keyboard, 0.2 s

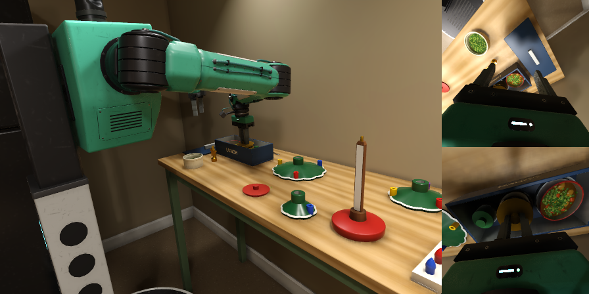R 83 313 1204, 5 100 3, -52 0 86, 20. L -123 172 1298, 0 100 0, 23 0 97, 87. Base. Camera 393, -2 27 96, 100 9 0

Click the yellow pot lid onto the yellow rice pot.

R> f4 x20
